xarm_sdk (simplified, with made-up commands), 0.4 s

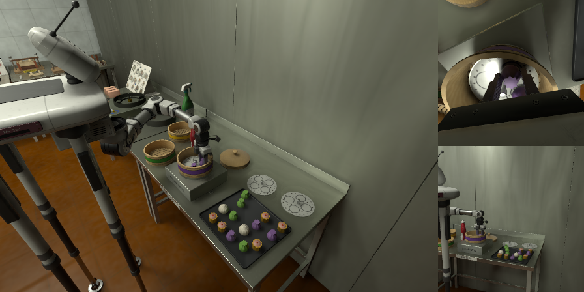R 616 -129 123, 0 0 -100, -5 -100 0, 40. Base. Camera 155 -977 872, 46 69 -56, 83 -56 -1
arm.set_servo_cartesian([615.7, -129.0, 123.2, -179.8, 0.2, -2.9])
arm.set_gripper_position(310)
base.move(0.0, 0.0, 0.0)

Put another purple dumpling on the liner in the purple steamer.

arm.set_servo_cartesian([615.7, -128.9, 120.5, -179.8, 0.1, -2.9])
arm.set_gripper_position(412)
base.move(0.2, 0.2, 0.0)
